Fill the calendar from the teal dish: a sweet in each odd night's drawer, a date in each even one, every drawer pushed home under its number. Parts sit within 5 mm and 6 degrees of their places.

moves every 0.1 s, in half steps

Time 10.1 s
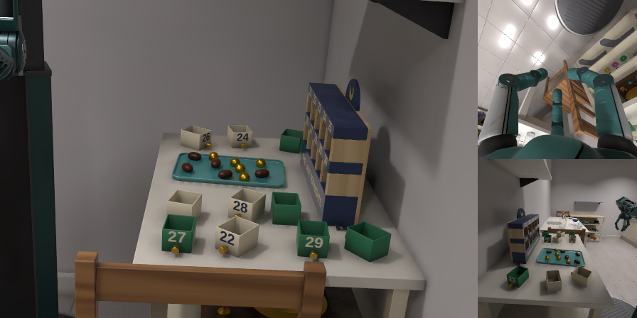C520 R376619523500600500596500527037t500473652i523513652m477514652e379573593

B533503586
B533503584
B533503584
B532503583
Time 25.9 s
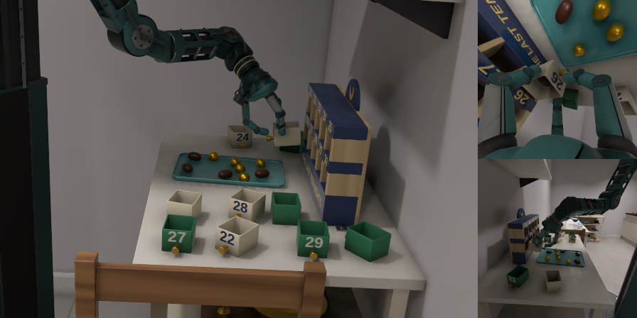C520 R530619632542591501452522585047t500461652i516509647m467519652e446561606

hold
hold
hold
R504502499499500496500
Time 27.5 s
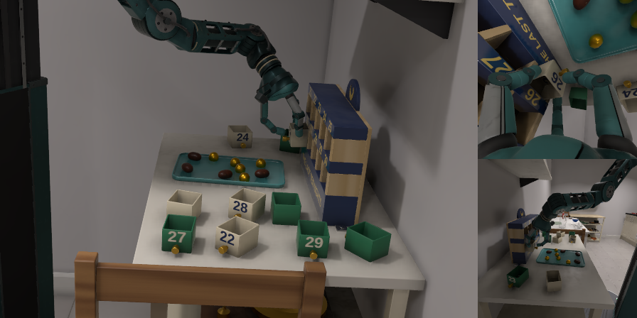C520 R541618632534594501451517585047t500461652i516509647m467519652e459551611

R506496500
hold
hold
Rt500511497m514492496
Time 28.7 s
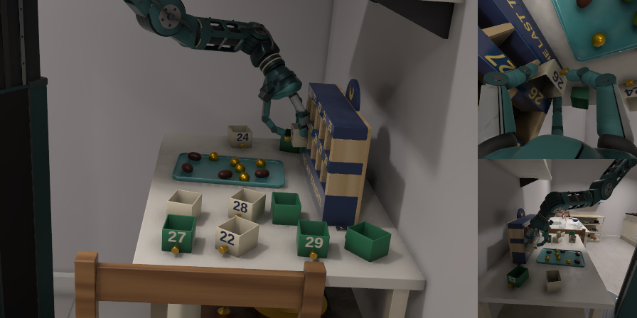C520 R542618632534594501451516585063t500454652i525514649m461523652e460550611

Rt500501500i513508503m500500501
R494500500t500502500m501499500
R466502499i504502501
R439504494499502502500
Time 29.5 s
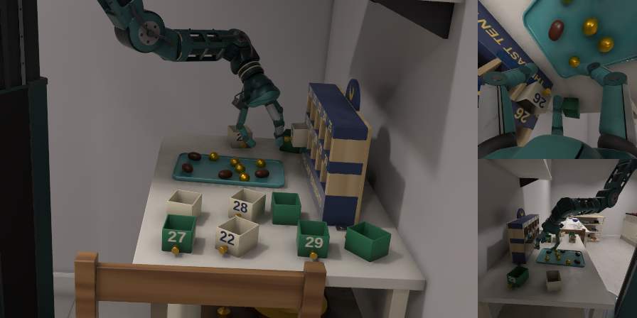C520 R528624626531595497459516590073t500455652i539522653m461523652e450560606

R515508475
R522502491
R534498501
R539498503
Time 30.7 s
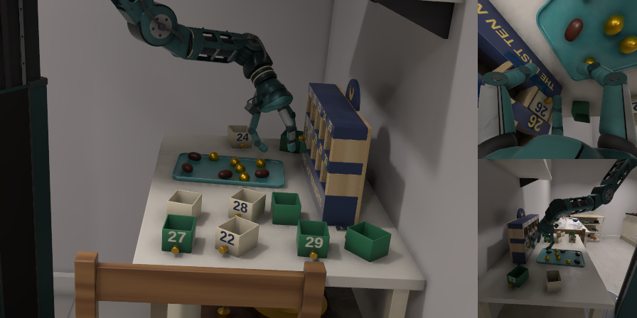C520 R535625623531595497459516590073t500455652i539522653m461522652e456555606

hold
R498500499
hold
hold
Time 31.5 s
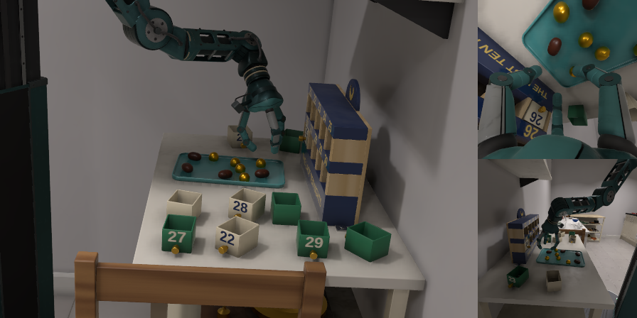C520 R525626621519598497469509595055t500465652i530518653m468518652e454557605

R426512481507530528500t500512500i490494500m510494500
R436514483506528525500t500505500i495497500m504498500
R454512486506522521500t500505500i496498500m504498500
R471510492504514514500t500502500i497498499
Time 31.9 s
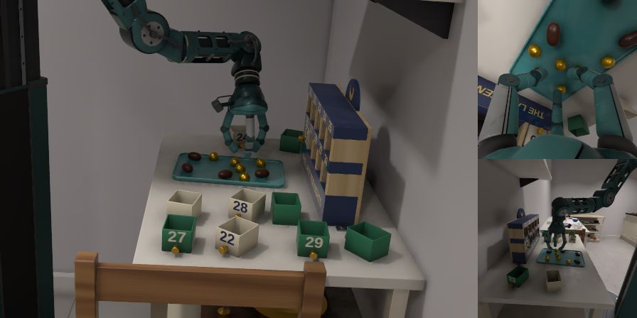C520 R513628618503600499485501599038t500474652i523513653m475514652e453559603

R484506497503508510500t500506498i492495497m508496497
Rt500501500i499499500m501500500
Ri502501501m500500501
Rt500498501
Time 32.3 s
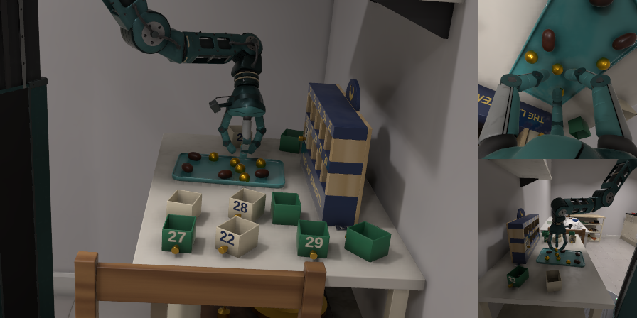C520 R511629618500600500488500599033t500475652i521512652m478513652e453559603

hold
hold
R498520499
R496540499
R496546499501500498500
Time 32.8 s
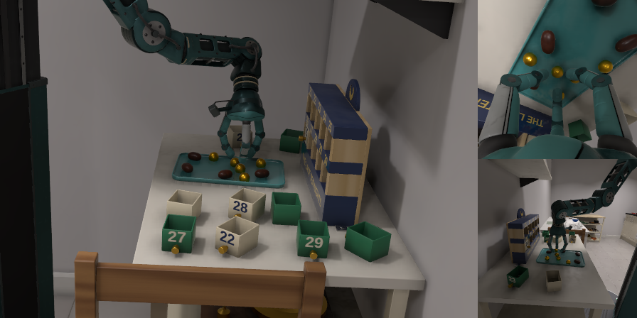C520 R511633618499600500488500599034t500475652i522513653m477513653e454558603

R498538499t500503500i497498500m503498500
R500528500t500505500i495497500m505497500
R500518500t500505500m505497500
R500508500t500505500i495497500m505497500
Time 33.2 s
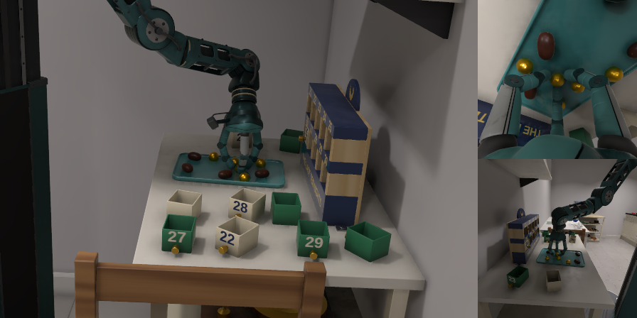C520 R511639618500600500488500599025t500479652i518510653m481511653e455557604

Rt500505500i495497500m505497500
Rt500501499i497498498m503498498
Rt500504497i493496496m507496496
R500502500t500505497i493496496m508495496
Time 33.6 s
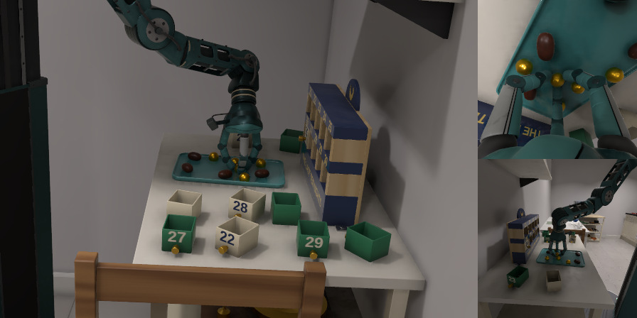C520 R511639618500600500488500599022t500480652i516510653m483510653e455557604

Rm507496497
hold
R500496500
R500480500
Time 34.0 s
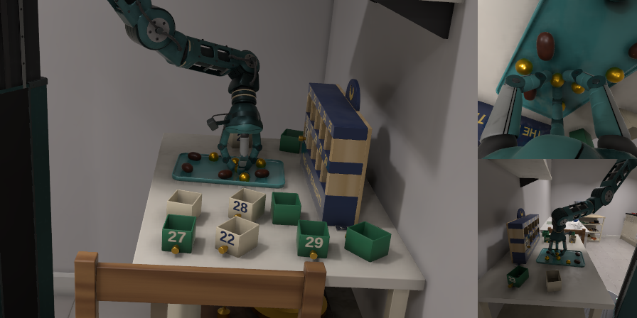C520 R511639618500600500488500599021t500481652i516509652m483510653e455557604

R499464497498502499500
R498464482501522492500
R493476464503544484500
R490486448506560481500
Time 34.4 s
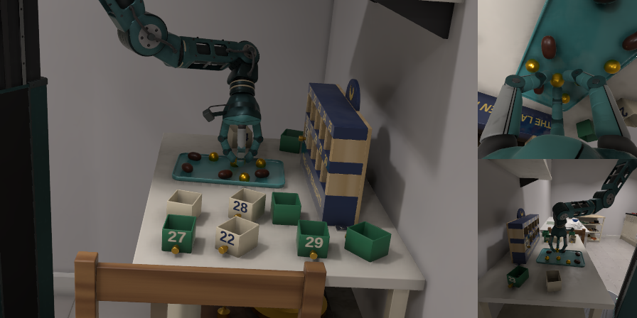C520 R510633614506600501502499600021t500481652i516509652m483510653e451561600

R490488444509566480500
R491494440512568479500
R491502440513568479500
R491510440515568482500
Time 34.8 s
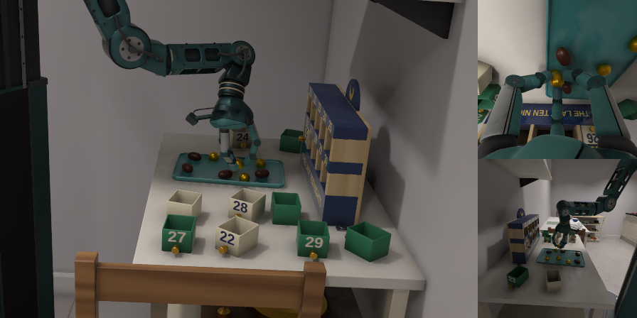C520 R509632602522598502547488587021t500481652i516509652m483510653e444566592

R490516442517568482500
R489516446518568485500
R486514449519568487500
R486510449520568490500
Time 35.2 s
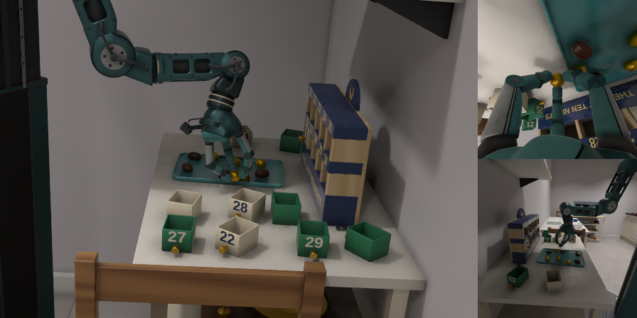C520 R507635591533594501580472553021t500481652i516509652m483510653e438569585

R483506450520568490500
R483500450520568492500
R483498452522568493500
R483496450523568495500
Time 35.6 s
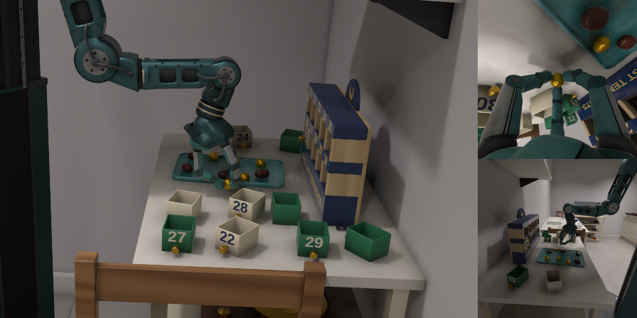C520 R503635581538592497592462505021t500481652i516509652m483510653e432571580

R483492450523568495500
R484488448524568498500
R486486449524568498500
R484484446523568499500
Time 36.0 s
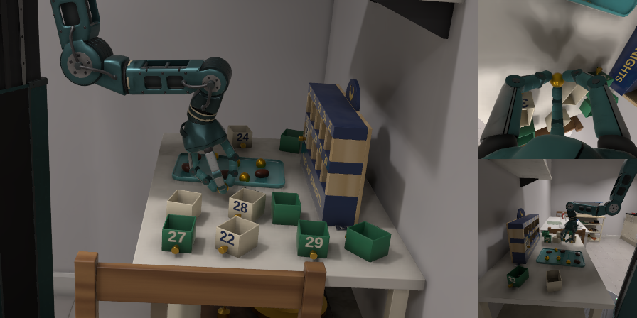C520 R500633570538592494582463455021t500481652i516509652m483510653e427572576

R484484446523568499500
R486482442523568501500
R486482440522566503500
R486480436523566506500
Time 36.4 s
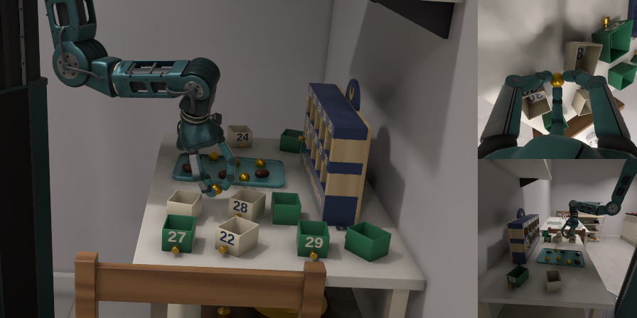C520 R497629558534594492550475417021t500481652i516509652m483510653e425572573

R482482435523568508500
R479484432522568510500
R475486430521568513500
R473488430520568515500
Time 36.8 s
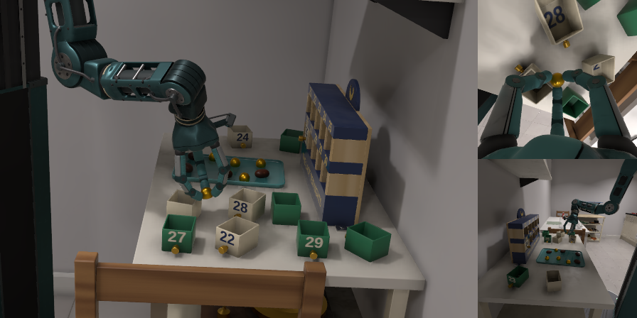C520 R492626545524597494506492401021t500481652i516509652m483510653e425572569

R471492431518568517500i494495497m506495497
R471492431516568516500i494495497m506495497
R470494433513566517500i494495497m506495497
R471498442511562517500i494495497m506495497
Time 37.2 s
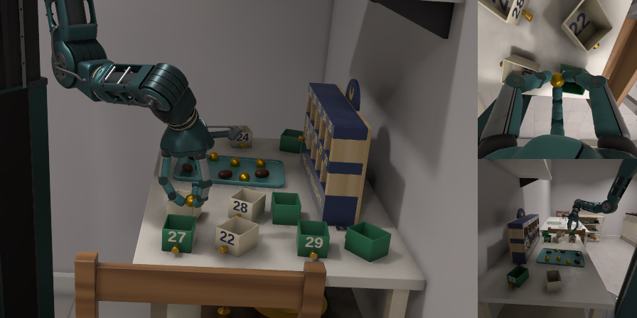C520 R485625531510599498460502408021t500481652i516509652m483510653e427571563

R477500450508554515500i494495497m506495497
R484502467504540512500i494495497m506495497
R491502478501526509500i494495497m506495497
R495502490501514504500i494495497m506495497
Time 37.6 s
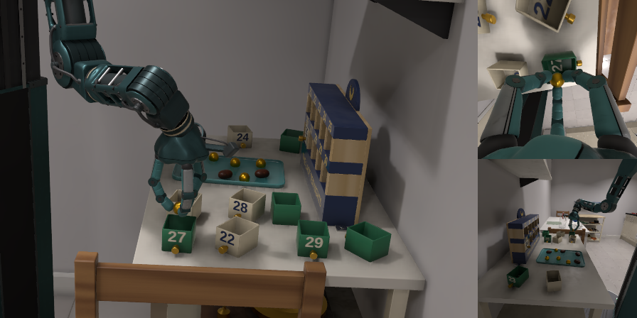C520 R481625523501600501434501425021t500481652i516509652m483510653e427570560

R497500495499506502500i494495497m506495497
Ri494495497m506495497
Ri494495497m506495497
Ri494495497m506495497
Ri494495497m506495497
Ri494495497m506495497
Ri494495497m506495497
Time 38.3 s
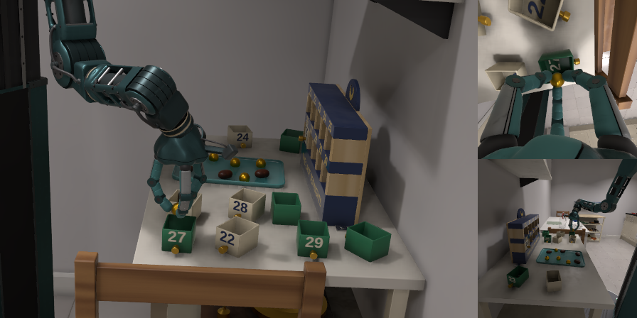C520 R481625522500600500432500427021t500481652i516509652m483510653e427570560

Ri494495497m506495497
R504506499500498500500i494495497m506495497
R508512501i494495497m506495497
R506520500i494495497m506495497
R502524501i494495497m506495497
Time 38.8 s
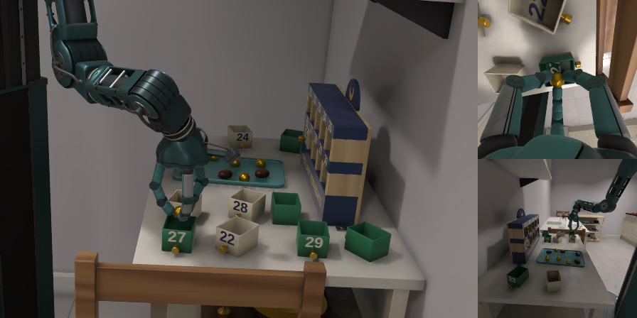C520 R482627522500600501433500426021t500481652i516509652m483510653e428570560

R500522500i494495497m506495497
R500514500t500503499i496496498m505496498
R500506500498498499500t500501499i499499499m502499499
R500502500t500499500i501500500m499500500
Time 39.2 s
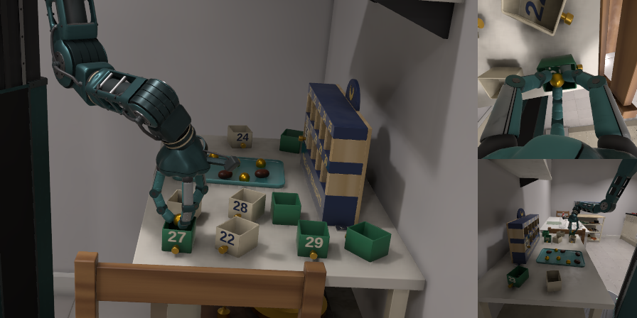C520 R482630522500600500433500426022t500480652i517510653m483510653e428570560

R500500500500500500500t500499500i501501500m499501500
R500500500t500498500i501501500m498501500
Rt500498500i502501500m498501500
Rt500498500m498501500
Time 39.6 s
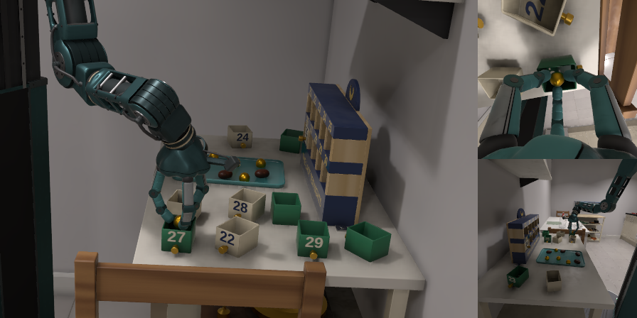C520 R482630522500600500433500426026t500478652i518511653m482511653e428570560

Rt500499500
R500498500t500499500i502501500m497502500
R500488500t500493500i507504500m491505500
R501478498502502501500t500487500i512507500m487508500
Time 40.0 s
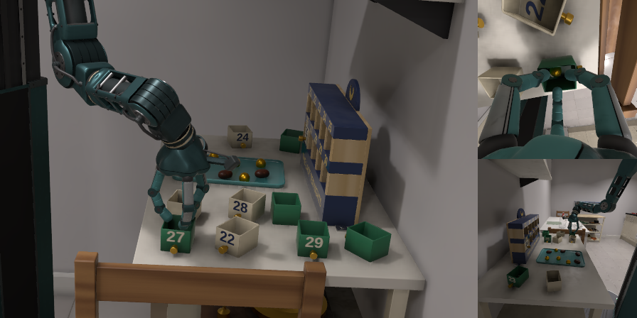C520 R482630522500600500433500426033t500475652i521512653m478513652e428570560

R499478489508510503500t500483500i515509500m486508500
R499484478513520505500t500485500i514508500m487507500
R500490470518530504500
R499492466520532503500
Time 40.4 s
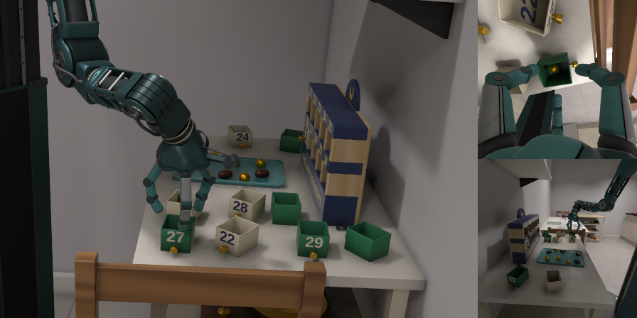C520 R482626519498600508424504435070t500456652i537522653m462522653e429568555

R499494466520530503500t500498500
R500496470516526501500
R499498478513520500500
R498498487508512501500
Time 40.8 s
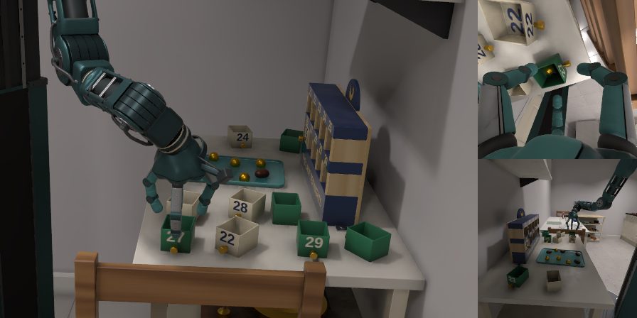C520 R482625513500598521413511451074t500455652i539523653m461523652e431565548

hold
R501500498500502500500
hold
hold
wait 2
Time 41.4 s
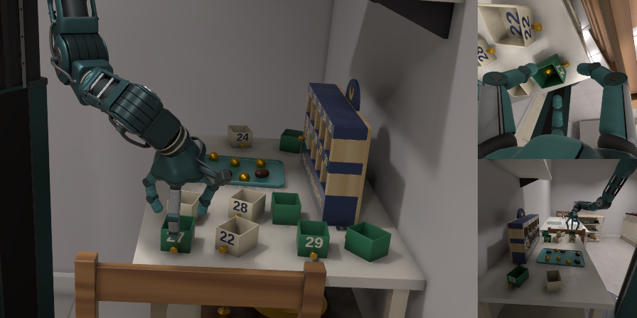C520 R482625512501597522412511454074t500455652i539523653m461523652e431565547

hold
hold
R496520501500504500500
R493538502500508500500
R493544502
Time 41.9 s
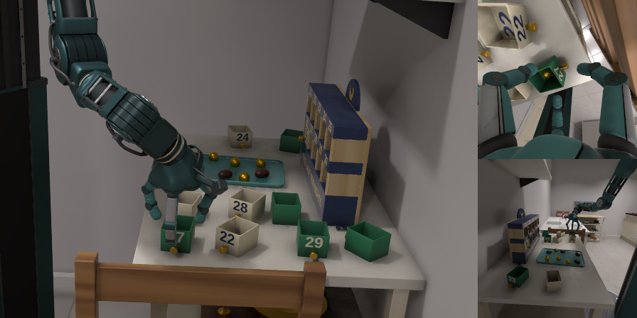C520 R481630513501597523411511457074t500455652i539523653m461523652e430565548

R498536499500504500500
R501526498
R501516498
R500508500
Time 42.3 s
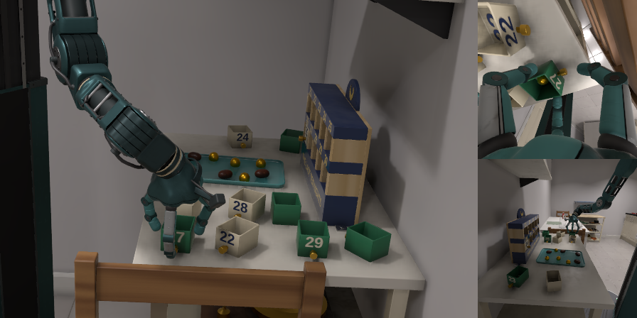C520 R481635512502597523410511458074t500455652i539523653m461523652e431565547

hold
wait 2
Rt500502500i497498500m502499500
Rt500508500i493496500m507496500
Rt500510500i495497500m505497500
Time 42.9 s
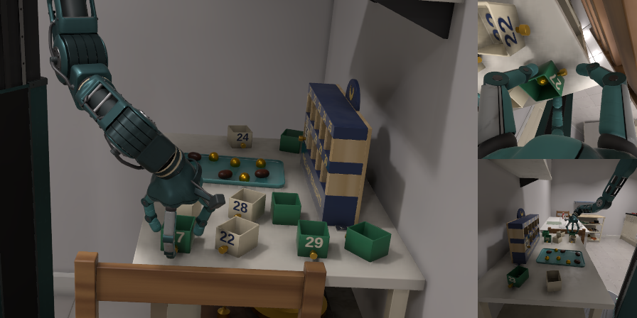C520 R481635513502597522410511458068t500457652i536521653m463521653e431565547

Rt500505500i495497500m504497500
Rt500501500i497498499m504498499
Rt500506498i491495497m511494497
Rt500512497i486492495m517490495
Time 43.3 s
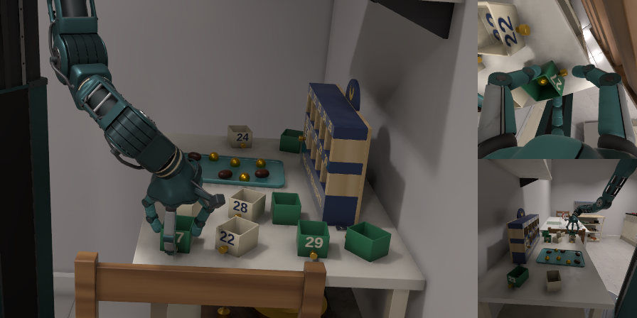C520 R481635513502597522410511458059t500461652i530517652m465520652e431565547

Rt500514496i486492495m518490494
R500498500t500515496i490494497m519489494
R500486500
R503470503501496498500i498499500
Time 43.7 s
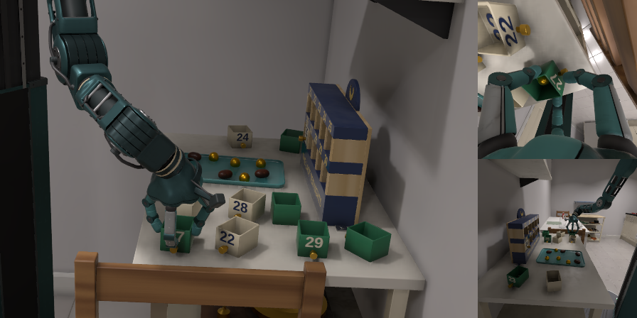C520 R481634513502597523410511458047t500461652i516509647m467519652e431565547

R526452524501474496500
R550440546502452494500
R567438569503438492500
R572446586503434492500
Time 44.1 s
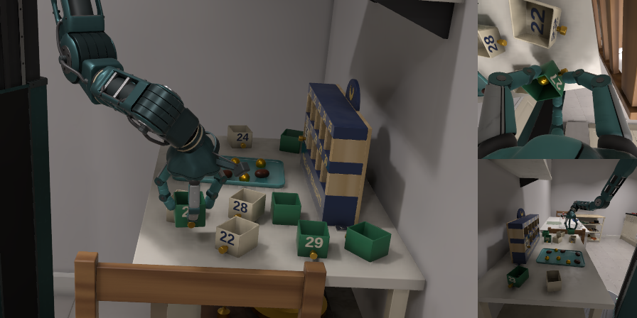C520 R489623521499597523426515435047t500461652i516509647m467519652e436564548

R572462600501434492500
R569478608499438491500
R565490613499440491500
R563494614496440492500
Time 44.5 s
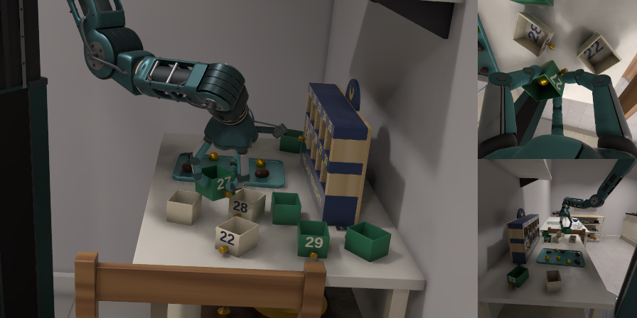C520 R503618542494598520463517409047t500461652i516509647m467519652e447562553

R562498616494438492500
R560502615494438492500
R557506612492434493500
R551508606489430494500
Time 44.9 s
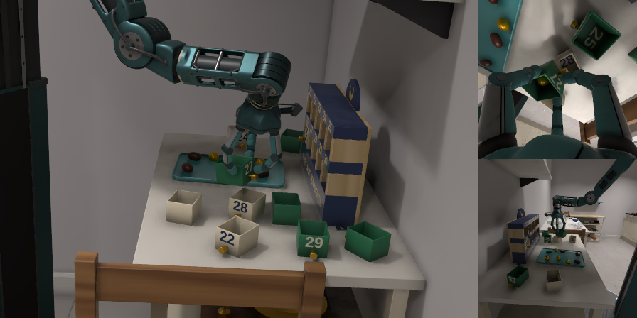C520 R516618565492599512508512401047t500461652i516509647m467519652e460557562

R541512592487428494500
R528516573488430492500
R515522556485430493500
R506522544485430493500
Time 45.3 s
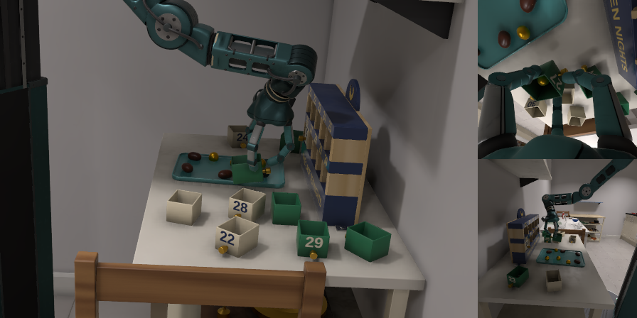C520 R522622581494600498556502417047t500461652i516509647m467519652e472548573

R500520538483428494500
R497520533483428494500
R497518528480430495500
R496516524480430495500
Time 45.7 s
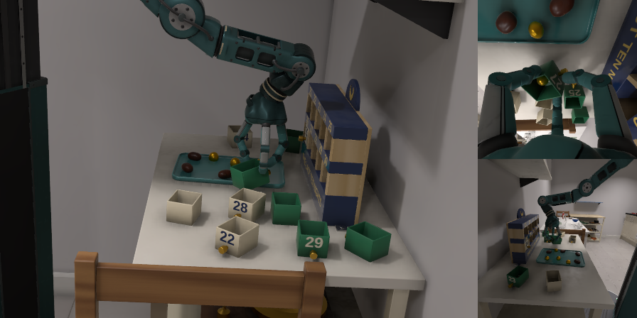C520 R522626588502599484589491455047t500461652i516509647m467519652e475546584

R497514522480430497500
R495512520479430499500
R497508520478430501500
R497504522480430504500t500515496m517489495
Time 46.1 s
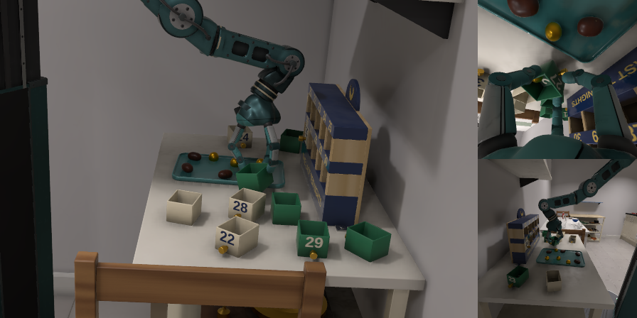C520 R522629592514595474599487506047t500461652i516509647m467519652e472547593

R501498523479430506500
R500496525478430507500
R504492527478430507500
R505488529480430508500
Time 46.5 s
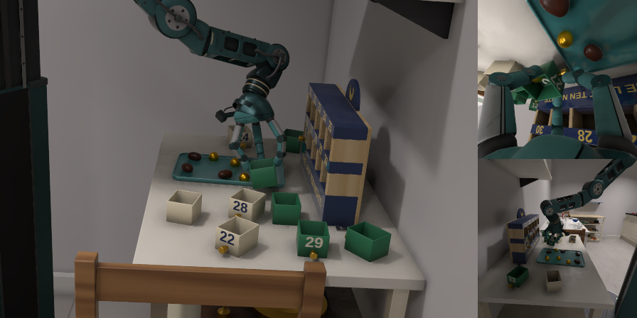C520 R523628597524592470584496554047t500462652i516509647m466519652e467549601

R507484530483428507500
R506484527483428507500t500514497i501501501m517490495
R506484527485428508500
R507484528485428508500m516490495
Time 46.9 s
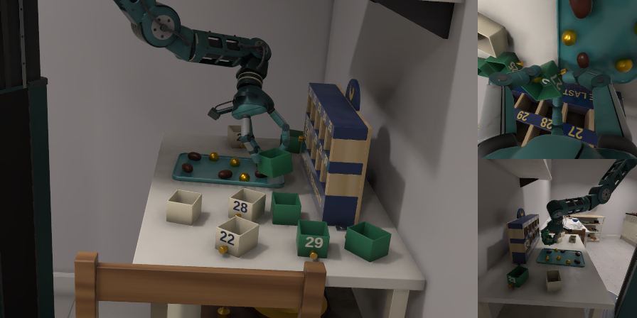C520 R524624603534590474547508588047t500462652i516509648m466519652e457556603

R509484529487428508500t500512496i502501500m515490495
R509484529489428507500t500511497i503502501m514491496
R509484529491428508500i503502501m513492497
R511486525491428508500t500512497i501501500m514491496
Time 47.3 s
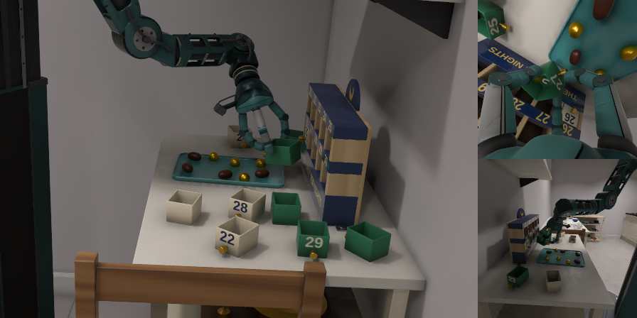C520 R527621609539591486497517599049t500462652i519511649m466520653e448562601

R514486522494434506500t500513496i498499499m517490495
R513488519496442505500t500514496i497498498m518489494
R510492514499458504500i497498499m518489494
R506496508499472504500t500514496m518489494
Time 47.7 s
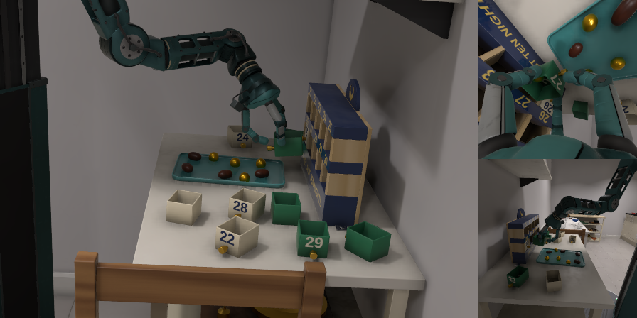C520 R529619614538592499457519588048t500462652i517510647m466520653e442566597

R505498504499484502500m518489494
R501498503
Rt500513497i501501501m517490495
hold
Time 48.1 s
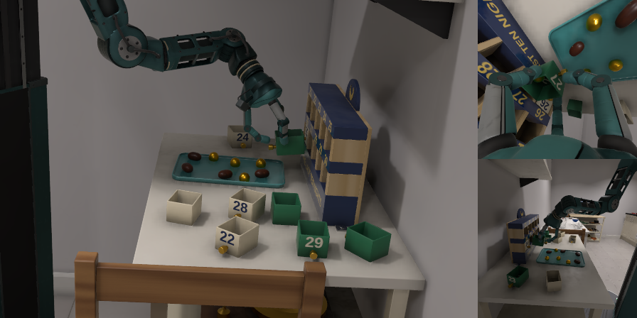C520 R530618614538593501451519585047t500462652i516509648m466520653e442566596

Rt500512497i502501501m516490496
Rm515491496
Rt500511497i502501500m514491496
Ri502501500
R503500499t500510497i502501500m513492496
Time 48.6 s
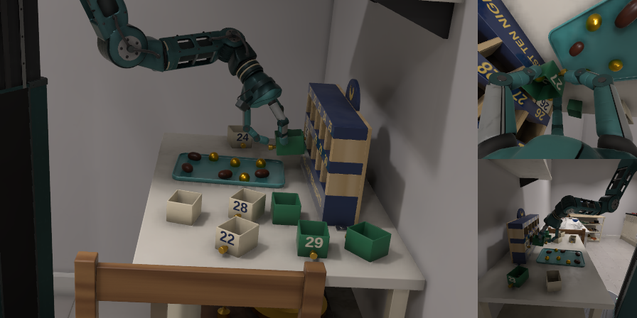C520 R530618614538593501451519585049t500462652i519511648m466520653e442566596

R507502498501496498500t500512497i501500500m515491495
R512504496501494496500t500514496i497498499m518489494
R516504495
R518504498501498498500t500515496i497498499
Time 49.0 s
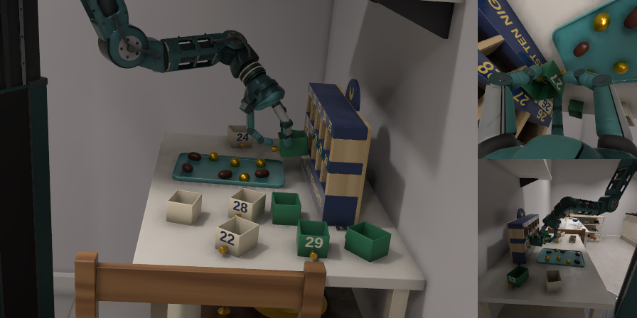C520 R532619614539592502449519584048t500462652i517510648m466520653e442566595

R515504501t500514496
R510506501i501500500m517490494
R510502501499500502500t500513497i502501501m516490495
R515498501499500504500t500512497m515491495
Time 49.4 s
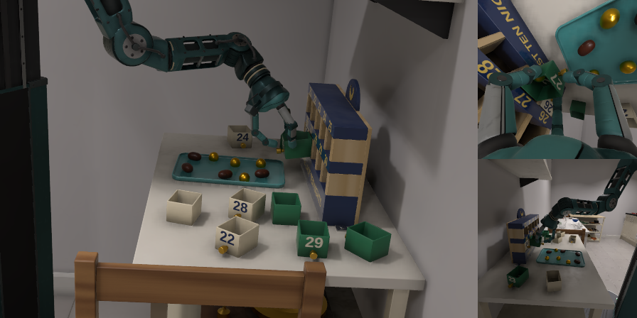C520 R535620614538592502448519583048t500462652i517510648m466519653e445565596

R523490499498500512500i502501501
R532486500500500519500m515491496
R534486501500500519500
R531490502500500513500
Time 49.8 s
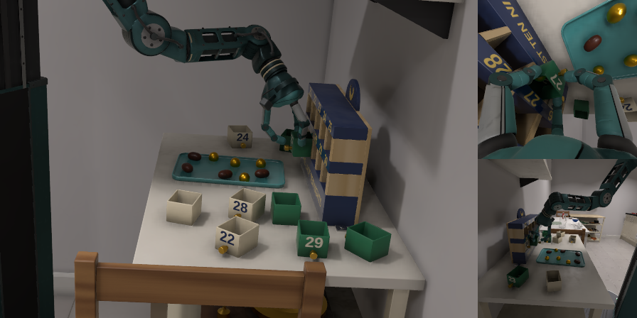C520 R541618614528596502446514583049t500462652i518511649m466520653e454559599

R519494500i499500500m516491495
hold
hold
hold
